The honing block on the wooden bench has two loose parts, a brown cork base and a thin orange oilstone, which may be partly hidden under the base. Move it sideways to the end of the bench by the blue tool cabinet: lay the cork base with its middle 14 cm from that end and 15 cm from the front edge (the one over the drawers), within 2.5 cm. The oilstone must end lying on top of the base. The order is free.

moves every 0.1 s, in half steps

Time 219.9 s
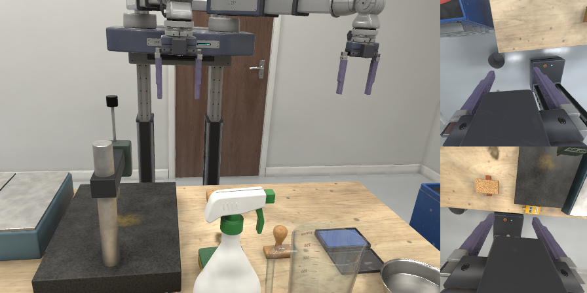C521 R476552457500600500401500487080e467489481 L601552496500600500401500487080e586489516

R498498501 L498498501
R490498503 L489498496497504500500
R476498509497502500500 L473498488497512500500
R454498516492506499500 L449496477494524499500
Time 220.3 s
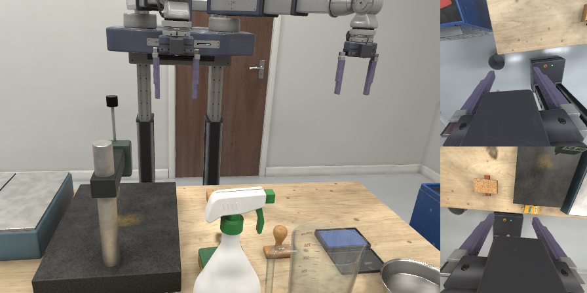C521 R473552457500600499401500487080e466489481 L599552495500600499400500491080e585489516

R436498522489508499500 L427496466490534500500
R424496527489510499500 L415496460487542500500
R423496528489510499500 L412496457487544500500
R423496528487510500500 L411496456488544502500
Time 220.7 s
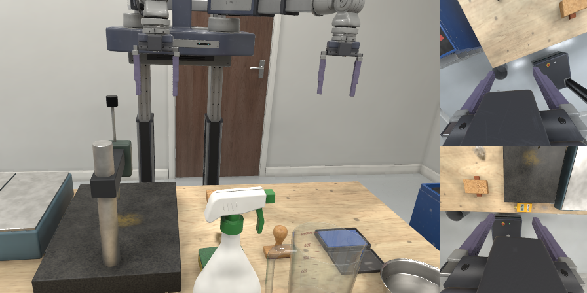C521 R460552462501600492400500494080e454489491 L583552487499600492402500518080e573489514

R421496526487510500500 L411496456488542504500
R421496526487510500500 L410494457488542504500
R421494526487510500500 L408494458487542506500
R421494529487508500500 L408494458488544507500
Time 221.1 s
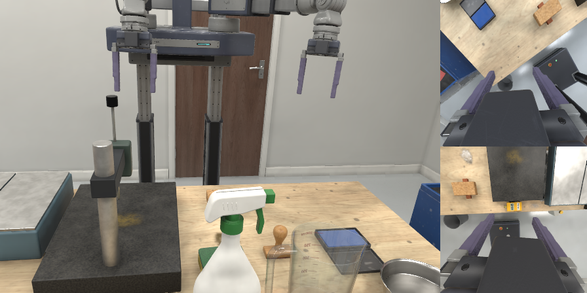C521 R445551467500599483400500500080e442489501 L566551479493599485411500545080e561489511

R423494528488508502500 L411492458489544506500
R423494528488510502500 L410492457491544507500
R421492526488510502500 L408492458491542507500
R421492526488510502500 L409492460492542509500
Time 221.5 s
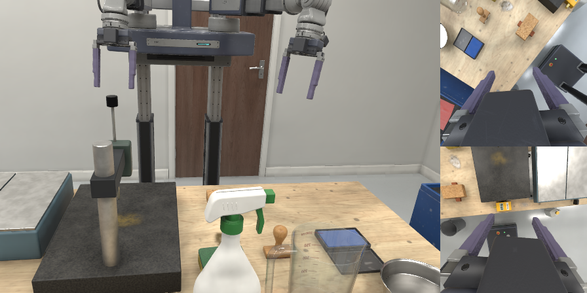C521 R430550472499597476400500506080e430489511 L549550470484597482427500568080e551489506

R423492528488510502500 L411490461490542510500
R424490527488510502500 L409490460492542512500
R423490528488510502500 L411490461493542511500
R421490526488510502500 L409490460493544511500
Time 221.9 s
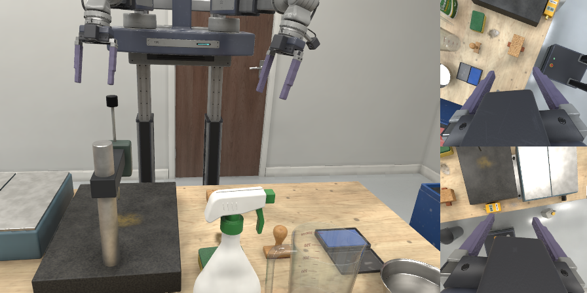C521 R415549477496595468401500513080e420489521 L532549463473595484449500586080e543489498

R421490526487510503500 L409488462493544511500
R421488526487510503500 L409488462494542512500
R423488528488510504500 L409488462497542512500
R430488525490508503500 L421488468499538511500
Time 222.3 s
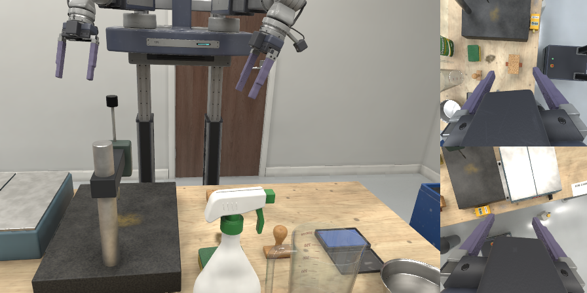C521 R400547482493592461402500519080e410489530 L514547455462592491475500597080e534489487

R446492519492506503500 L439490474497530510500
R466494512496504501500 L462492484498518507500
L482494494
hold
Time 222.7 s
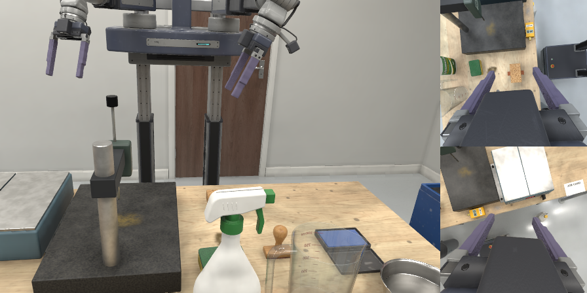C521 R394546484492591459402501521080e405489534 L508546452458590494486500599080e530489481

hold
L501498502500500500500
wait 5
R500502500 L501504502
R498512501e501514502 L501512502e500514500
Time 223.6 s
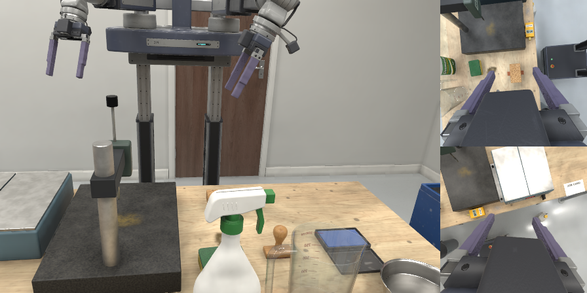C521 R394547484491591459402500521080e405490534 L508547453458590494486500599080e530490481

R498524501e501526502 L501524502e500526500
R501534502e501536502 L500534500e502536499
R501544502e502544499 L500544500e499544498
R501552502e500548497 L500554500e496548498
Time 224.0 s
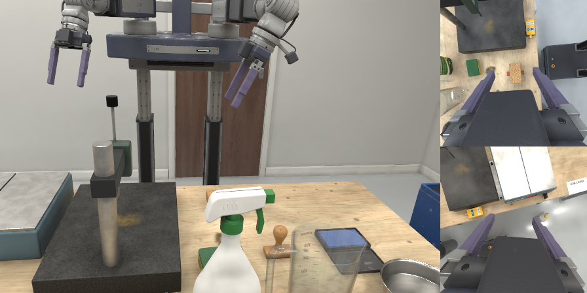C521 R394554484491591459402500521080e405496534 L508554452458590494486500599080e530496481

R500562500e499552493 L501562502e493552498
R500560500e499550493 L500560500e494550499
R500560500e499550496 L500560500e497550500
R500560503e502550499 L501560502e497550500
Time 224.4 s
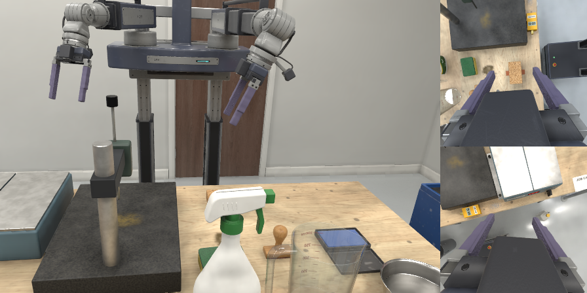C521 R394564484492591460402500521080e405506533 L508564452459591494486500599080e529506481

R501558502e502550499 L501558502e498550501
R501558502e500550500 L501558502e500550500
R500558500e500550500 L500558500e500550500
R500556500e500550500 L501558502e500550500
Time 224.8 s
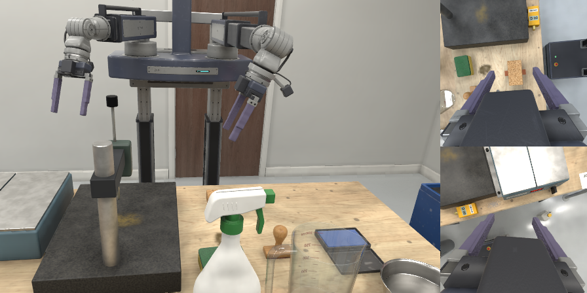C521 R394574484492591460402500521080e405516533 L508574452459591494486500599080e529516481

R500556500e500550500 L501558502e500550500
R501560502e502550499 L501560502e497550500
R500560503e500550497 L500560500e497550500
R500558500e502550499 L498558501e499550498
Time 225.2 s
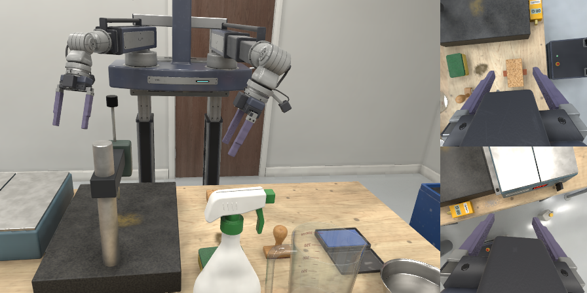C521 R394584484492592461402500521080e405526533 L508584452459591494486500599080e529526481

R500556500e501550502 L500556500e500550500
R500558500e500550500 L501558502e500550500
R500558503e500550500 L501558502e500550500
R500560503e502550499 L501560502e497550500
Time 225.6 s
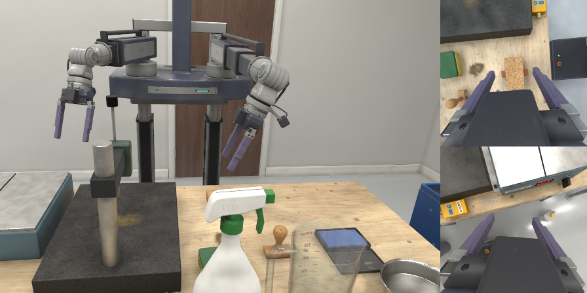C521 R394594484492591460402500521080e405536533 L508594453459591494486500599080e529536481

R501558502e502550499 L500560500e497550500
R500558500e502550499 L500558500e499550498
R500558500e502550499 L500558500e500550500
R500552500e501550502 L500552500e503550500
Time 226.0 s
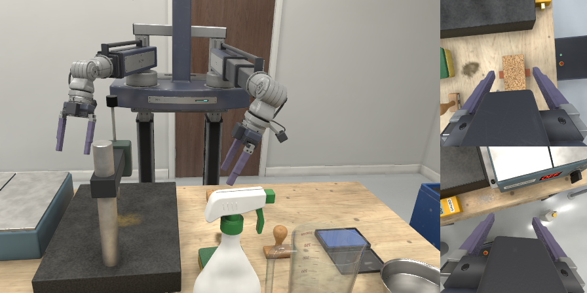C521 R394604484492591460402500521080e405546533 L508604452459591494486500599080e529546481

R500544500e503550508 L501544502e507550499
R501532502e503538508 L501532502e506538501
R501516502e502520503 L500516503e503520500
L498504501
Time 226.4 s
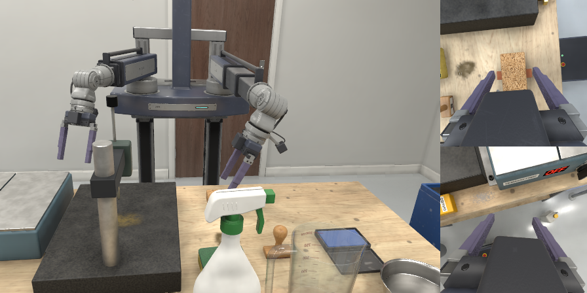C521 R394610484491591459402500521080e405553534 L508610453458590494486500599080e530553481

hold
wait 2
R500502500 L500502500
R500514500e500516500 L500514500e500516497
R500530500e500532500 L500532500e499532498
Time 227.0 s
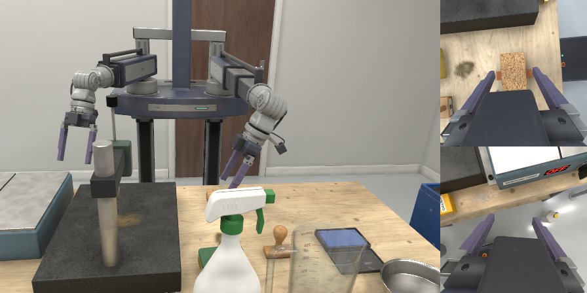C521 R394612484491591459402500521080e405554534 L508611453458590494486500599080e530554481

R500546500e500544500 L500546500e499544498
R500550500e500550500 L500550500e499550498
R498544501e501546502 L500544500e502546499
R500528503e501532502 L501528502e502532499
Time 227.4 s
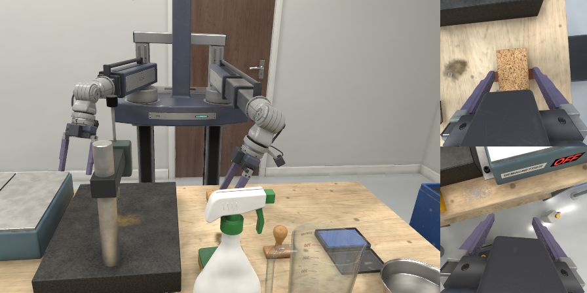C521 R394621484491591459402500521080e405563534 L508620452458590494486500599080e530563481

hold
L501500502
hold
R500498500
hold
L500500500500500500460
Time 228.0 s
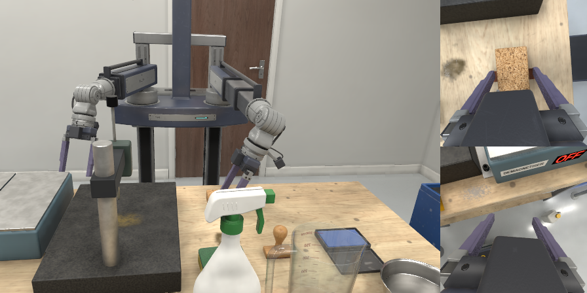C521 R394621484491591459402500521080e405564534 L508621453458590494486500599080e530564481

L500500500500500500460
L500500500500500500460
hold
L500498500500500500460
L500498500500500500460
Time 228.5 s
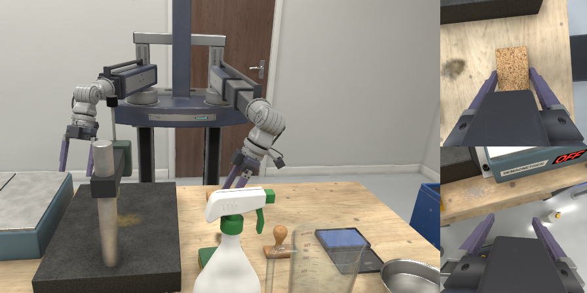C521 R394621484491591459402500521080e405564534 L508621453458590494486500599062e530564481

L500498500500500500460
L500500500500500500490
L500498500500500500490
L500498500500500500490
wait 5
R500494500 L501494502
R500480500e501484502 L501482502e500484500
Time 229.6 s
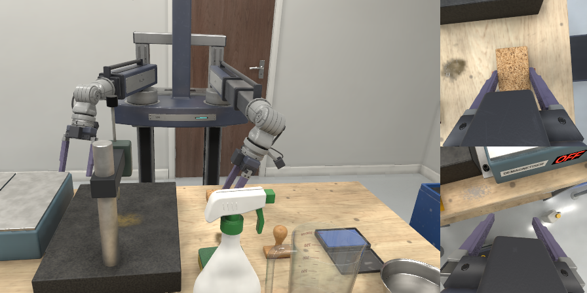C521 R394621484491591459402500521080e405564534 L508621453458590494486500599061e530564481

R500464500e501468502 L500466500e500468500
R501454502e501458502 L498456501e500458500
R501460502e501462502 L498458501e500462500
R501474502e501476502 Le500476500
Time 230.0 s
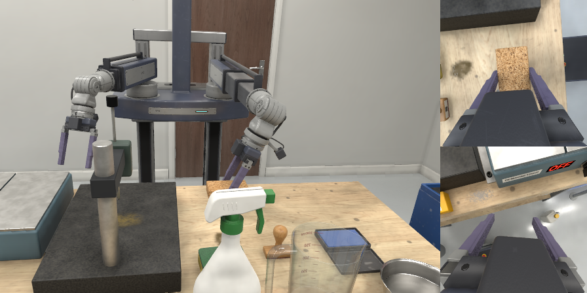C521 R394614484491591459402500521080e405557534 L508613453458590494486500599061e530557481

R500490500e500492500 L500490500
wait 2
L501498502
hold
L507498502500498500500
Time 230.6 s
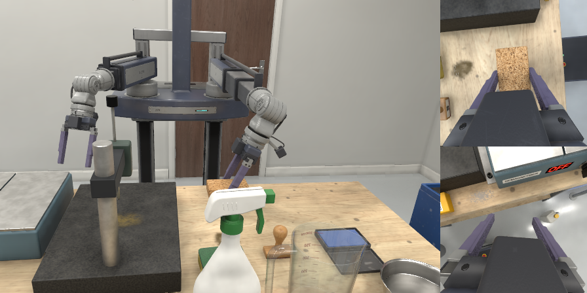C521 R394613484491591459402500521080e405556534 L508613453458590494486500599061e530556481

L520498502500490500500
L538498503500480500500
L558498502500468500500
L572498504500462500500
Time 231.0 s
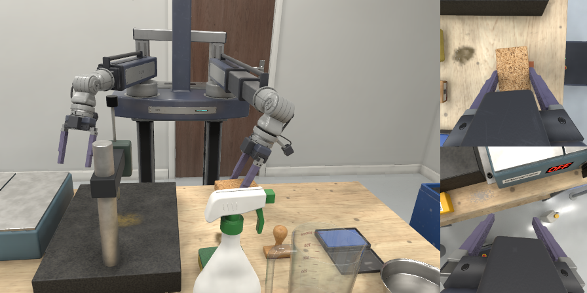C521 R394613484491591459402500521080e405556534 L516613453459590488472500596061e535556484

L579498506500458500500
L582498507499458498500
L582498507499456498500
L581498505500456500500
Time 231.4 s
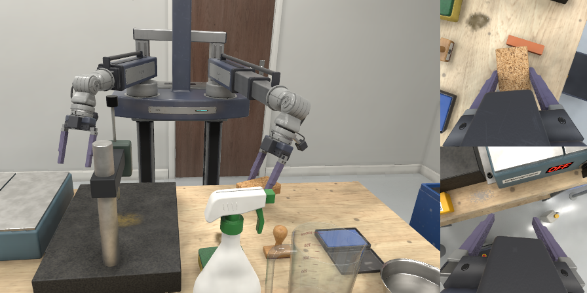C521 R394613484491591459402500521080e405556534 L531613454464590477446500584061e545556492

L581498505500456500500
L583498505500456500500
L582498507500458500500
L582498507500458500500
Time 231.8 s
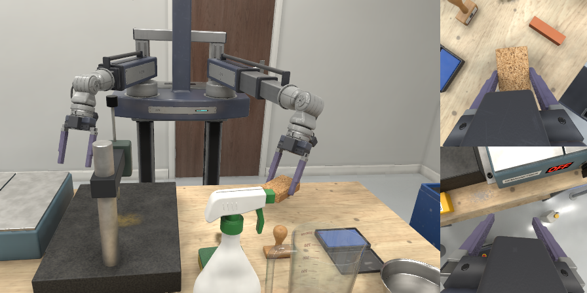C521 R394613484491591459402500521080e405556534 L547613455471590468424500566061e554556498

L582500507499458498500
L582500507500456497500
L583500508502456499500
L582498507500456500500
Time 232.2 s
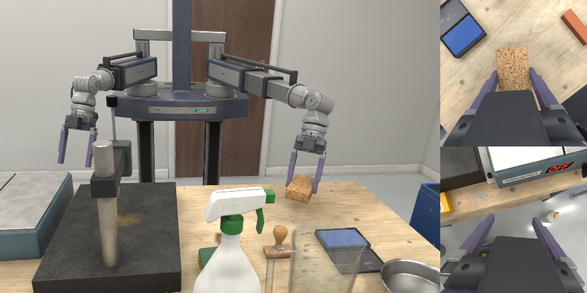C521 R394613484491591459402500521080e405556534 L562613456482590461409500541061e562556503

L583498508500458500500
L583498508499458498500
L583498508500458500500
L583498508500456500500
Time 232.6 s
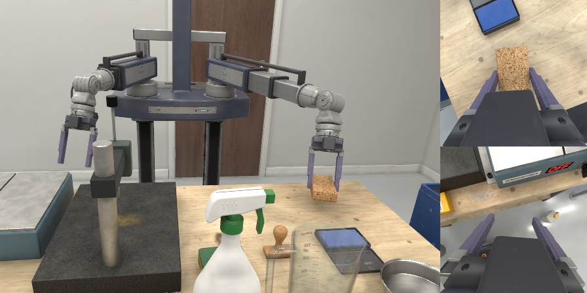C521 R394613484491591459402500521080e405556534 L578613458493590458401500515061e569556506

L583498508500456500500
L577498510499460498500
L563498509499468498500
L543498506502478499500
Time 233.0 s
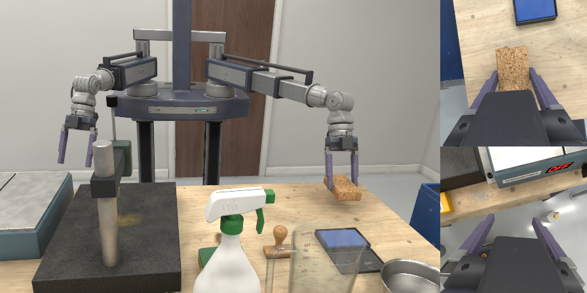C521 R394613484491591459402500521080e405556534 L592613460504590457400500490061e576556508

L520498502500488500500
L506498501
hold
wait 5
R500502500 L497502500
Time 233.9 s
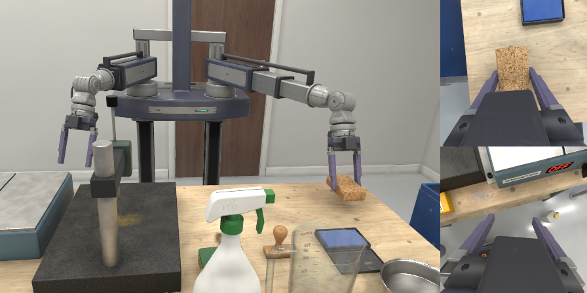C521 R394613484491591459402500521080e405556534 L594613460506590457401500487061e577556508

R498512501e501516502 L497514500e499516498
R498530501e501532502 L500530500e499532498
R498544501e502544499 L500546500e500544497
R500550500e502550499 L500552500e500550497
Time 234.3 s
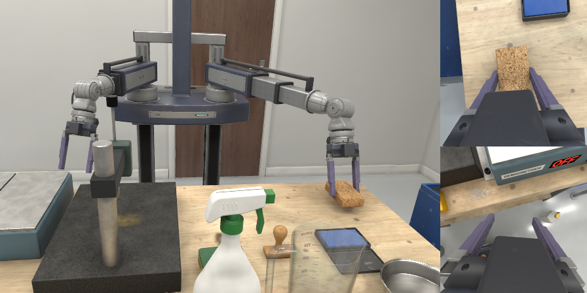C521 R394620484491591459402500521080e405561534 L593619459506590457401500487061e577561508

R500544500e503546500 L500544500e499546498
R500528500e503530500 L500528500500500500500e500530500
hold
L498500501
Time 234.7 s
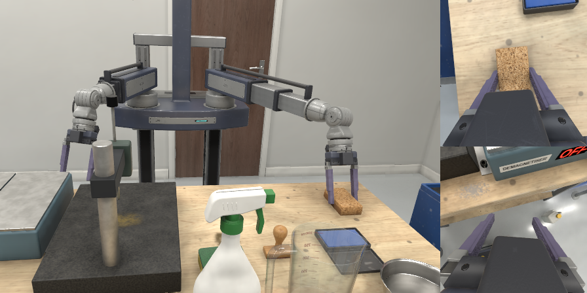C521 R394625484491591459402500521080e405568534 L593624459506590457401500487061e577568507

hold
hold
L500500500500500500519
hold
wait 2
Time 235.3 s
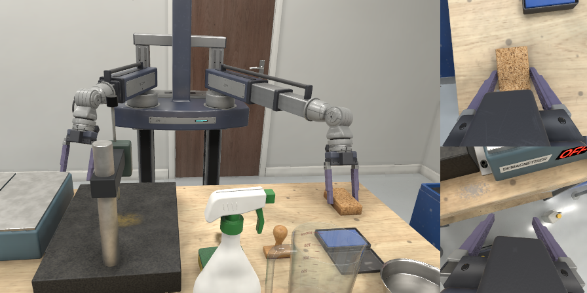C521 R394625484491591459402500521080e405568534 L593624459506590457401500487071e577568507

hold
hold
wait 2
R500494500 L500494500
R500480500e501482502 L500480500e500482500
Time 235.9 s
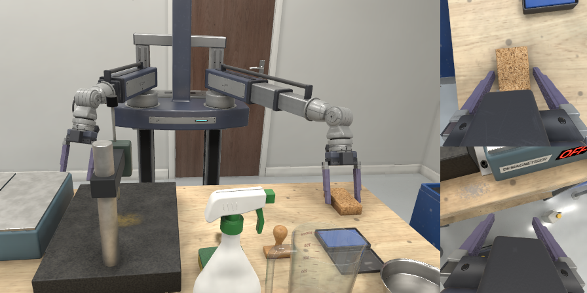C521 R394624484491591459402500521080e405567534 L593624459506590458401500487080e577567507

R500462500e501464502 L500462500e500464500
R498450501e501452502 L500450500e498452501
R500448503e501450502 L498448501e500450500
R500460500e501462502 L498460501e500462500
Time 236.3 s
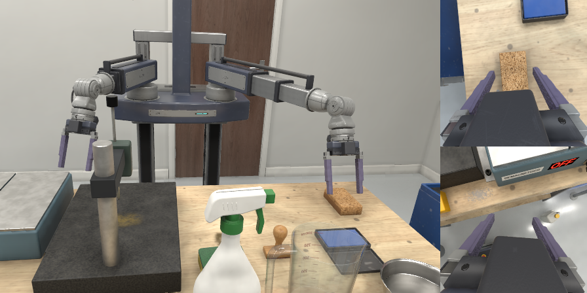C521 R394616484491591459402500521080e405560534 L593615459506590457401500487080e577560507

R500478500
L500494500
hold
hold
hold
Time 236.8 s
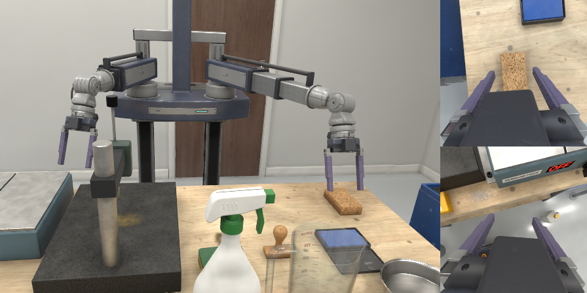C521 R394614484491591459402500521080e405557534 L593614459506590457401500487080e577557507

L477498500500500500474
L451498496
L413498493
L391496492
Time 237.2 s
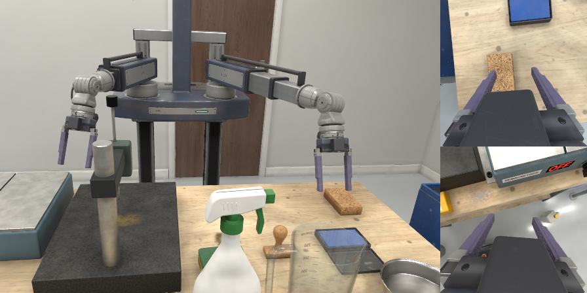C521 R394614484491591459402500521080e405557534 L582614458506590457401500487069e569557507

L377498490
L374498490
L374498490
L374498490
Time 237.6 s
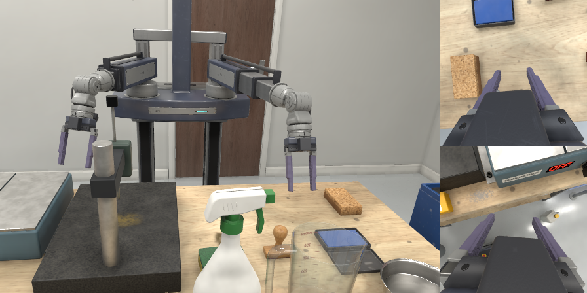C521 R394614484491591459402500521080e405557534 L558614456506590458401500487054e549557507

L376498491
L377498490
L374498490
L374498490
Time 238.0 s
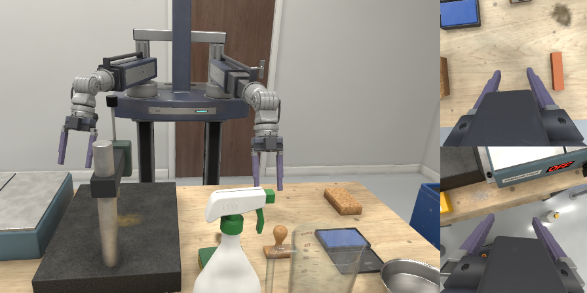C521 R394614484491591459402500521080e405557534 L535614454506590457401500486054e529557506

L374498490
L380498490
L399498491
L423500492
